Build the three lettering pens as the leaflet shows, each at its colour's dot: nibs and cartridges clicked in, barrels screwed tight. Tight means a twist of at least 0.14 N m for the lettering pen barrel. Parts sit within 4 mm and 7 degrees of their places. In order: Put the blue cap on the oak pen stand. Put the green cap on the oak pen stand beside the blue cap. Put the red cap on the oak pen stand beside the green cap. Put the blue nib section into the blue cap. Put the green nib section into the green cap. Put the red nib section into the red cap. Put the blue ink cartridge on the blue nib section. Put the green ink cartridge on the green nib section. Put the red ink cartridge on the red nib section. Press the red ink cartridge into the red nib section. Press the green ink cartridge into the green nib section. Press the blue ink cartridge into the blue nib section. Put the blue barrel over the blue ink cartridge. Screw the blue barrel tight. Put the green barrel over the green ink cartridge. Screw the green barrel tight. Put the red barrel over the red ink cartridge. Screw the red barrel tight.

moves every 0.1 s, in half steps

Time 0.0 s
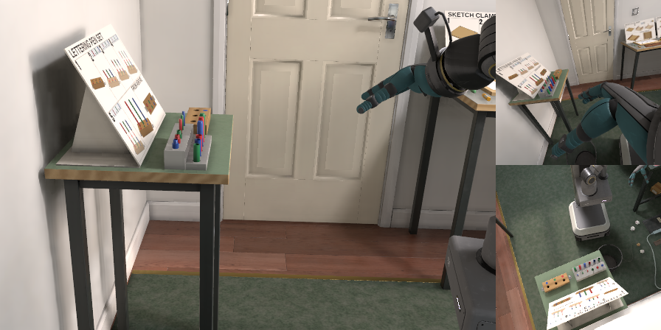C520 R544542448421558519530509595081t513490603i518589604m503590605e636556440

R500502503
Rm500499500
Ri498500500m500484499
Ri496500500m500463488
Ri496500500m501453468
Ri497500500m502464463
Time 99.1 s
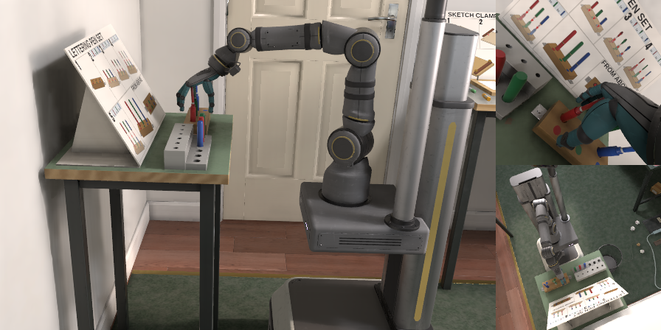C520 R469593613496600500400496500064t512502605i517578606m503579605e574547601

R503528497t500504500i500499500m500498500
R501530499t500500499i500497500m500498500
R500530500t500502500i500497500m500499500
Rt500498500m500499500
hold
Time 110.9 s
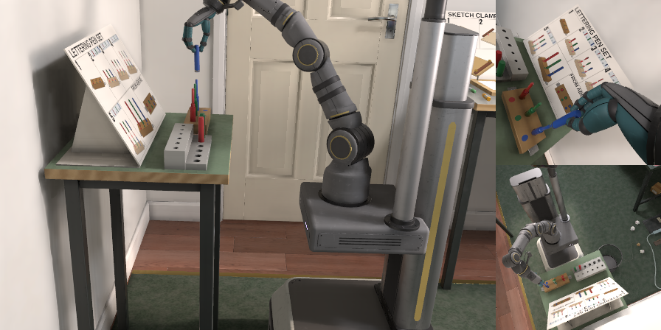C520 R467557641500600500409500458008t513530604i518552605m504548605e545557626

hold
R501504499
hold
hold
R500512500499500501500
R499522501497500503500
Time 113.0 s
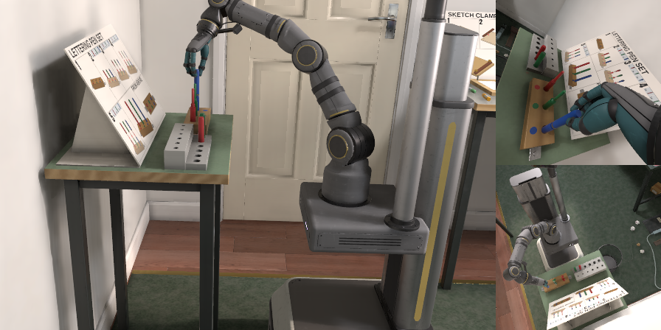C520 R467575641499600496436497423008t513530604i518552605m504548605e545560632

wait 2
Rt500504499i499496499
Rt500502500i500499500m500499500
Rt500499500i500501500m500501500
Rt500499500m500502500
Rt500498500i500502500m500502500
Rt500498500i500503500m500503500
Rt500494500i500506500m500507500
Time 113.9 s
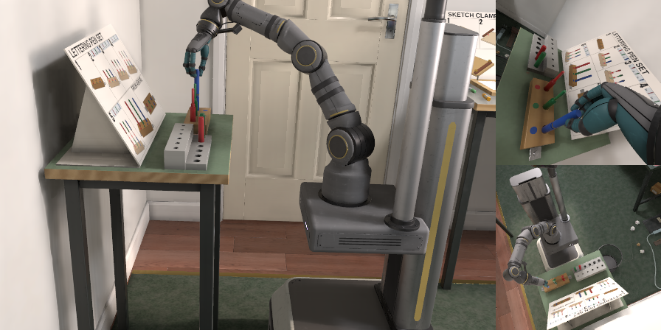C520 R467575641499600496437497423013t513527605i518554605m504551605e545560632

Rm500507500
Ri500502500
Rt499498500
R500504500
R499512499503496500500
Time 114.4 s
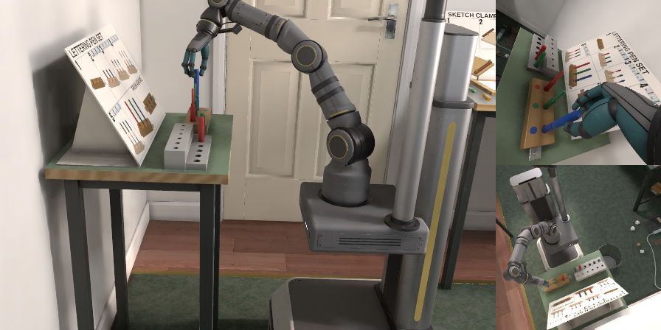C520 R467575641499600496437497423023t513522605i518558605m504557605e545560632

R497520497506490500500t500499500
R500532497503486503500
R500540500494482506500
R503546503483482512500
R502548504478480515500
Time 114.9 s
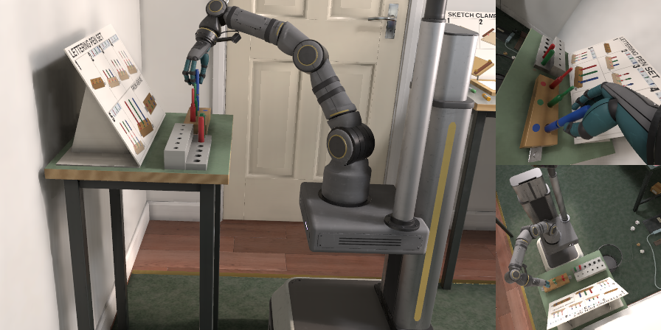C520 R467582641496600493445492417024t513521605i518558605m504558605e546560633

R503544506474482516500
R502538504475486515500t500503500i500498500m500497500
R502530504482490510500t500506500i500495500m500495500
R501522501
Rt500505500i500495500m500495500
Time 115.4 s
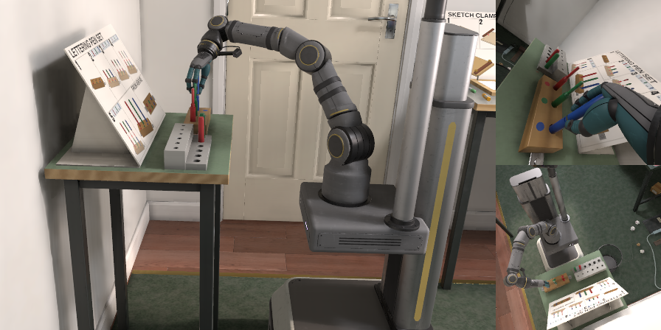C520 R467588641489597479454476414015t513526605i518554605m504553605e549562637

Rt500505500i500495500m500495500
Rt500500499i499500500m500495500
Rt500499500m500495500
Ri500502500m500497500
Rt500507498i500495499m500499499
Rt501513497i500492498m500498498
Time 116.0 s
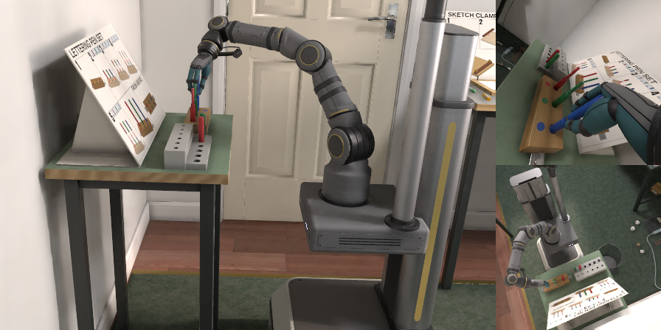C520 R467588641489597479454476414011t513526605i518552605m504548606e549562637

Rt501516495i499490497m500496497
hold
Rt501513496
R499508499500514500500
R500518497500538500500i500492497
R500522497500574500500
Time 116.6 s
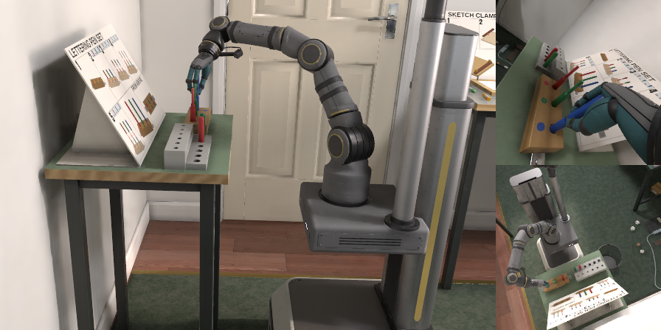C520 R467588641487597480449476418008t513528604i517550605m503548605e551559636

R501520496500608500500
R503520497500632500500
R503520497500644500500
R501518499500644500500
R501518499500640500500e542498349
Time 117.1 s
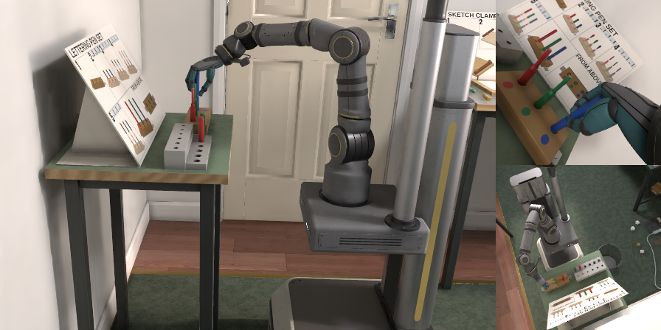C520 R467588640477597497404477486007t512529604i518550605m503548605e568547607

R500514497499636501500e506518346
R497512494500636503500e454550319
R493516496501636501500
R491520497503622500500
R493518502503590497500
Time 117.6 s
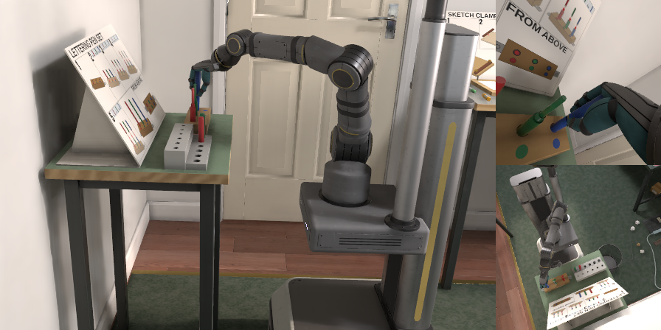C520 R467588640483597517433476570007t512530604i518550605m503549605e560558572

R497506503501530499500
R499494504501468499500
R503488506500412500500
R503492506500378500500e612406664
R502506510499366499500e582428680
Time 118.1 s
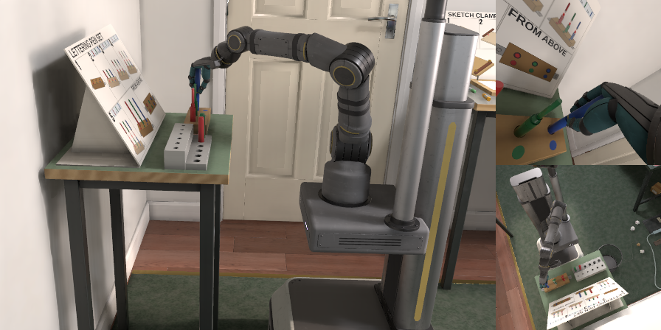C520 R468586640480597514420476555007t512530604i518550605m503549605e566552581

R497516511500364497500
R493516510500362500500
R493508507499356501500
R493502507499352504500
R494500506497354503500
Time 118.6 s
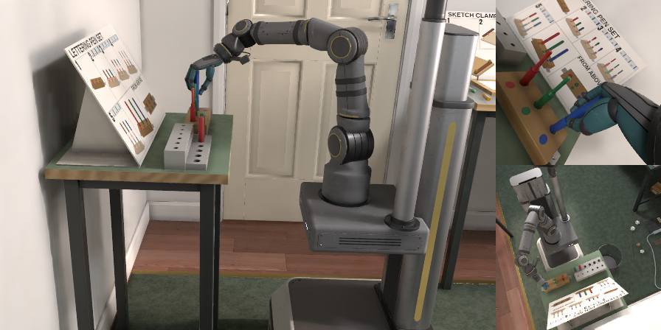C520 R467587640479597491410477462008t512529604i518550605m503549605e565548615

R496504507497372503500
R497510506499402501500
R500518503499462501500e470534549
R501522499499522501500e528484485
R504520496499580499500e576440417
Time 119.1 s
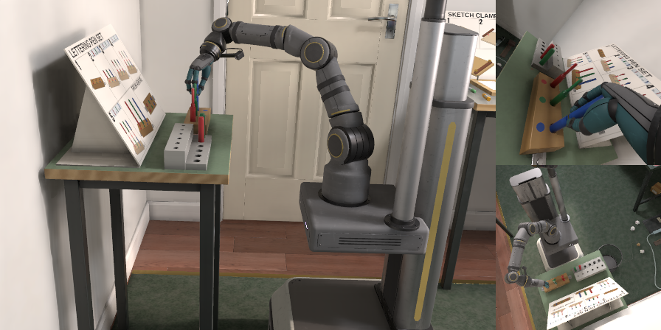C520 R467588641485597481444476421007t512529604i518550605m503548605e553558634

R504518496499616499500
R503518497499638499500
R503518497500646500500
R501518499500644500500
R501516496500638500500e527510349
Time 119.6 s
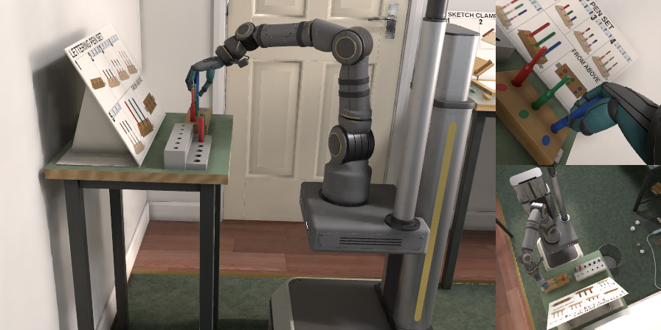C520 R467589640477597499403477496007t511530604i518550605m503549605e569547604

R498512496500636503500e482534334
R496512496501638501500e426570308
R493518496503630500500
R493520499501612499500
R494512503501560499500
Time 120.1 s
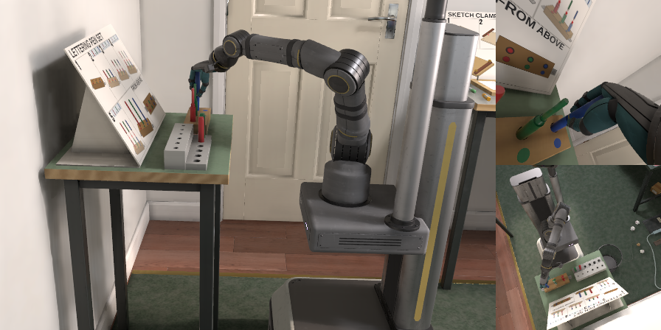C520 R467588640484597519438476575007t512530604i518550605m503549605e557560570

R497498503500500500500
R500490506500438500500
R503490506500394500500e610406640
R503498508500372500500e601416676
R500512511500364497500e557446675
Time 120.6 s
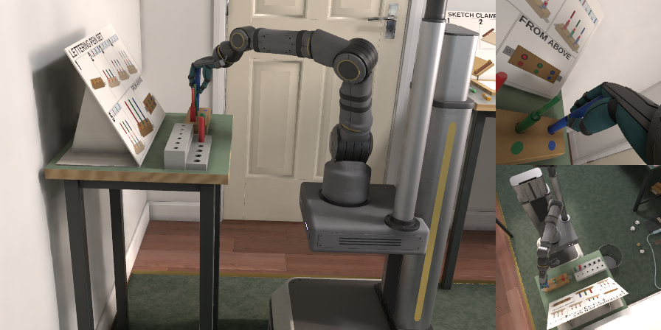C520 R468586640479597512415476547007t512530604i518550605m503549605e568550585

R495518511500362497500
R495510509500358500500
R494502506497354503500
R494498506497352503500
R496500507497364503500
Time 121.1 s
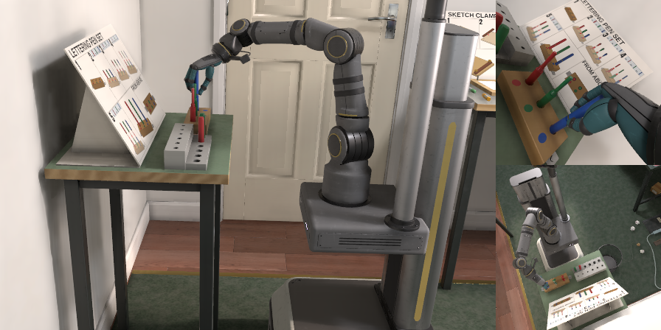C520 R467588640480597489415478453007t512529604i518550605m503549605e563550619

R497504506497384503500
R500506506499418501500
R500504503497454500500
hold
R501500501499494499500
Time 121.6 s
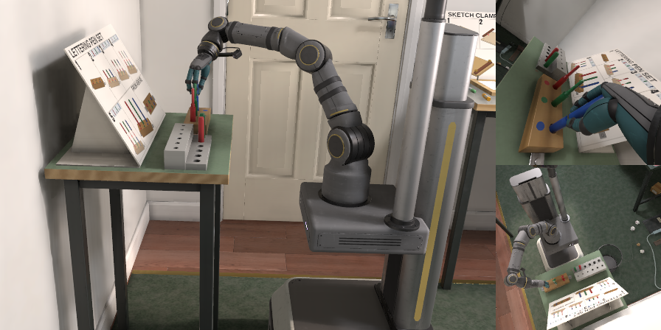C520 R466588641489597479453476415007t512529604i518550605m503548605e549561637

R501500501500498500500t501513495m500497499
hold
hold
R501500499
hold
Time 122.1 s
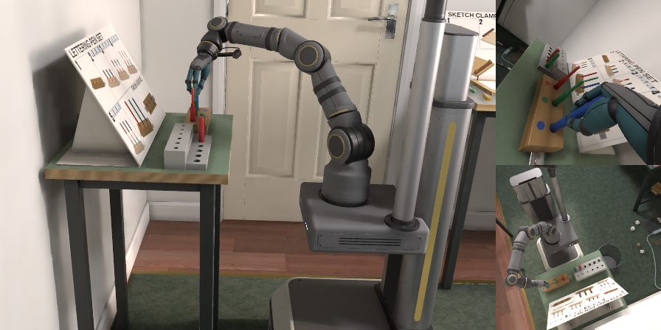C520 R466588641489597479454476414007t512529604i518550605m503549605e548562637

hold
R503508500500526500500
R504516498500556500500
R506516497500594500500
R506516497500622500500
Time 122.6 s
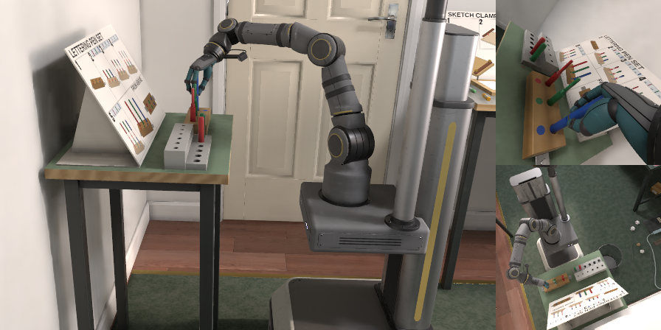C520 R467588641482597484429476433007t511529604i518550605m503548605e556555630

R504516496499640499500
R504518498499648499500
R503516497499646499500e557488339
R503514497500640500500e526510342
R500512494501640501500e477536324
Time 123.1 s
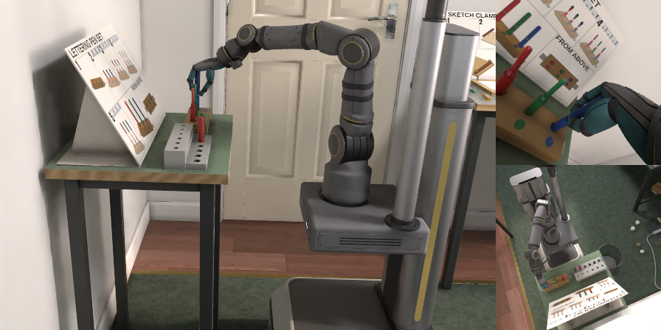C520 R468588640477597505406477525007t511530604i518550605m503549605e571547598

R497512494501640501500e422574304
R493516496503630500500e387598323
R492518500503610500500
R494510503501556499500
R499496504501494499500
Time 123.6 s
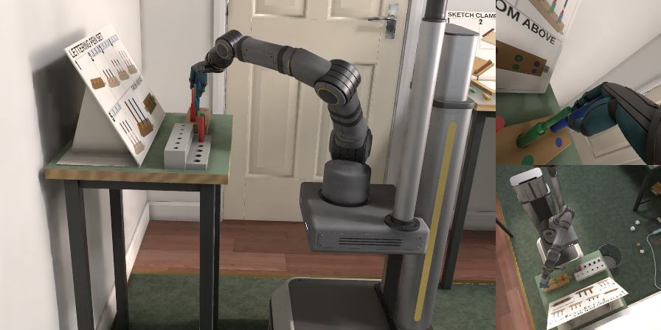C520 R467588640486597520446476580007t511530604i518550605m503549605e554563567

R502490504500432500500
R503490506500390500500e611406644
R503500508500370500500e598418679
R499512513500362497500e550448677
R495516511500360497500
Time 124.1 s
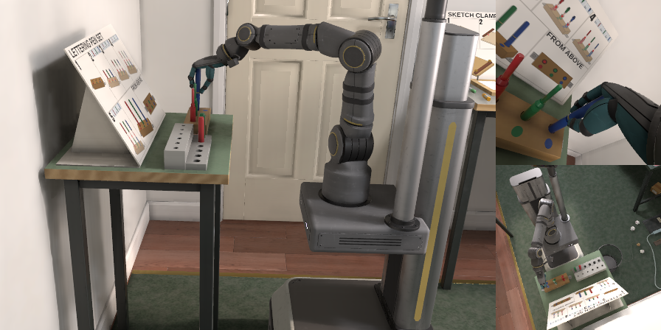C520 R468587640478597505404477518007t511530604i518550605m503549605e571548593

R495510509500356500500
R494502506497352503500
R496498507497352503500
R497500509497366503500
R499504507497390503500
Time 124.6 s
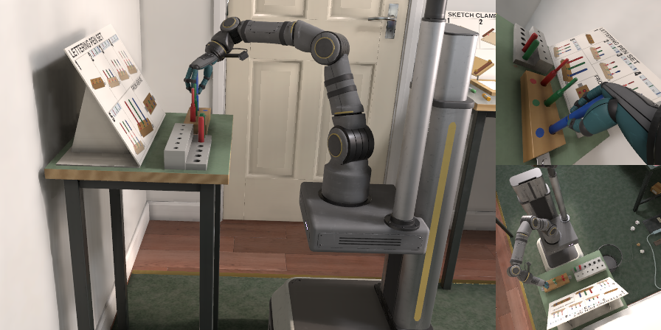C520 R467588641484597483434477429007t511529604i518550605m503549605e558553627

R502512504499442501500
R503518500499502501500
R504516498500564500500
R506516497499610499500
R504516498499636499500
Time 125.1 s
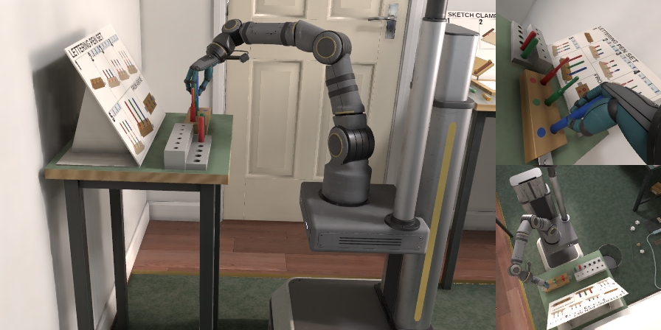C520 R467589640480597486421476444007t510529604i518550605m503549605e559552626

R504518498499646499500
R504516498500646500500e565484336
R503514497500642500500e537504342
R501512496501640501500e493528330
R497510494501642501500e437562308
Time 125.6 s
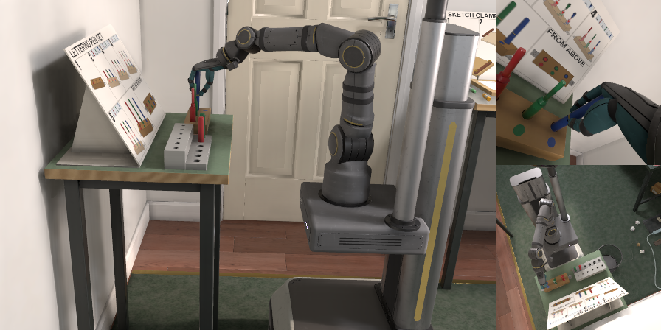C520 R468588640478597509410476537007t511531603i518551605m503549605e570548593

R494514497503634500500e395594314
R493518499501618499500e376608352
R493514502e413574420
R497500503501512499500e483512489
R500492506501450499500
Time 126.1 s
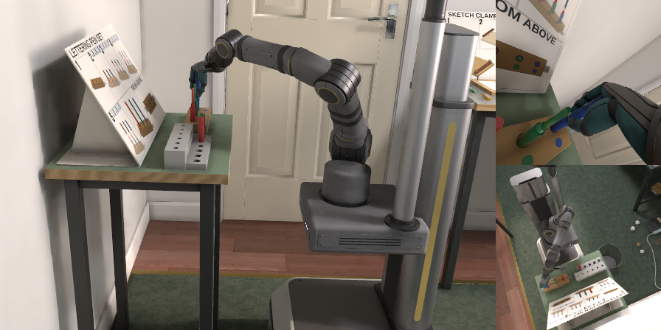C520 R467588640486597519442476578007t511530604i518550605m503549605e554562568

R503490506500400500500
R503494508500374500500e606410673
R500510511499364499500e565436681
R496516513500360497500
R495512509500356500500
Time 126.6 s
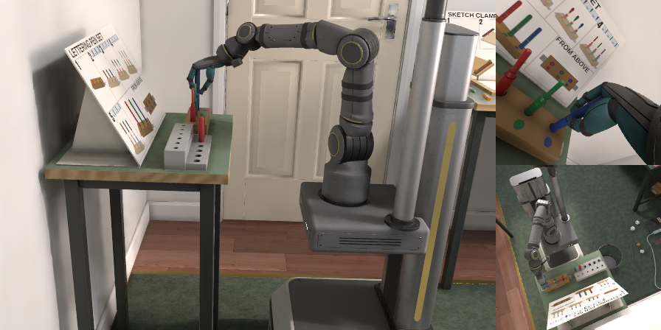C520 R467587641478598501403478504007t511530604i518550605m503549606e571547598

R493504507500354503500
R494498506499352504500
R497498506497362503500
R499500507496380502500
R500502506497412500500
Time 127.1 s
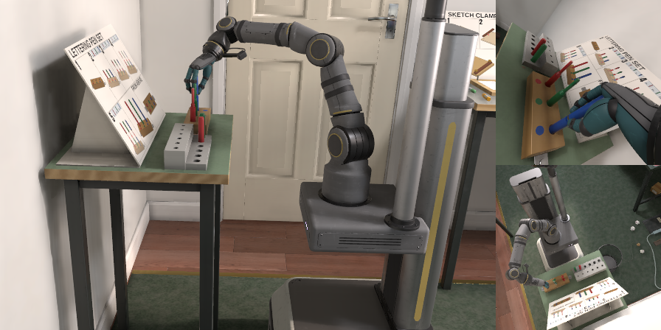C520 R467588641486597481442477422007t511529604i518550605m503549605e555555631

R502502504497450500500
hold
R504500501500494500500
hold
hold
hold
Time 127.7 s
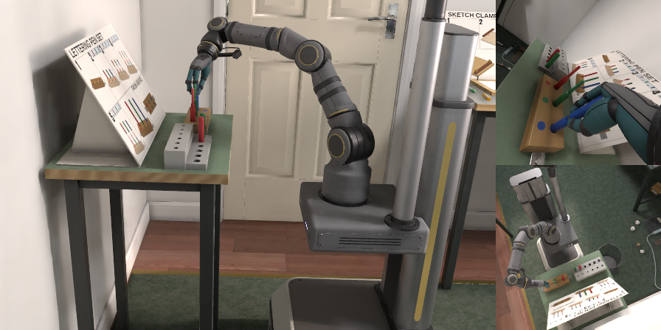C520 R467588641489597479454476414007t511529604i518550605m503549605e548561637

R503506500500526500500
R503512497500556500500
R506514497500594500500
R506512497500622500500
R504512498500640500500
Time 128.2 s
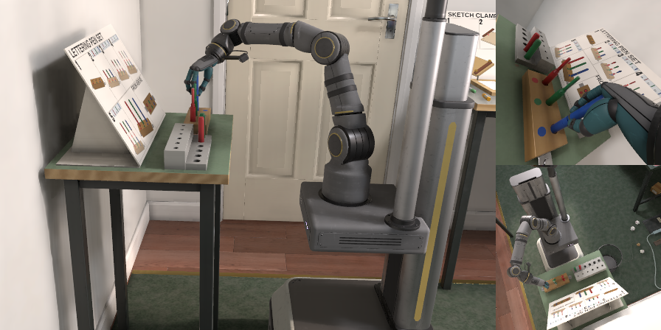C520 R467589640481597485423476440007t510529604i518549605m503548605e560551624

R504512498500648500500
R504512498500646500500e558490337
R503510497501640501500e527510341
R500508494501640501500e477538324
R496508496503642503500e422574304
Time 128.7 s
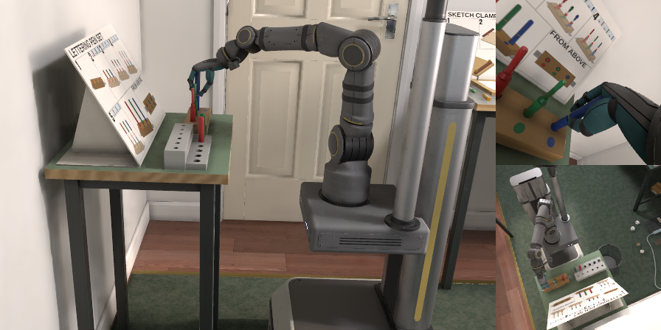C520 R468588640478597508409477533007t511530603i518550605m503549605e570549591

R494514497501630501500e387600323
R492516500503610500500e381604370
R494508503501554499500e433556442
R497492503501494499500
R503486506501432499500
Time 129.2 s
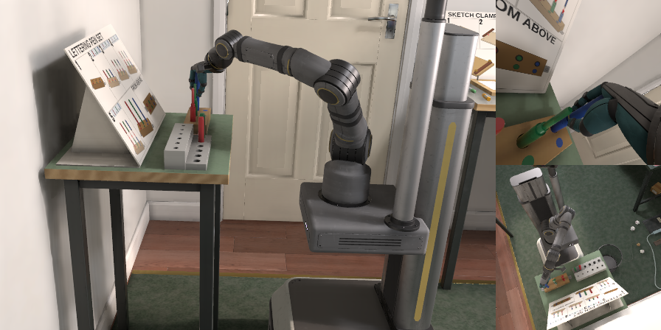C520 R467588640486597519444476579007t511530603i518550605m503549605e555562568

R504486507500390500500
R503500508500370500500e598416679
R499514513500362497500e550448677
R495518511501360499500
R495508509500356500500
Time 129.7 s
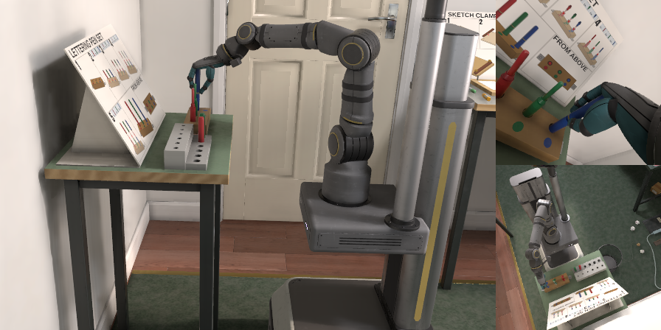C520 R468587640478597502403478508007t511530603i518550605m503549605e570547599

R494502506497352503500
R494498506497352503500m501495498
R497502509497366503500
R499504507497390503500
R502512504499442501500
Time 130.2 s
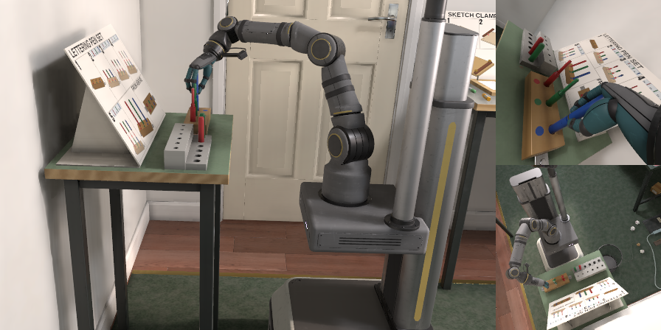C520 R467588641485597482439477424007t511529604i518550605m503548605e554556632

R501518501499502501500
R504516498500564500500
R506514497500608500500
R506514497500634500500
R504514498500646500500
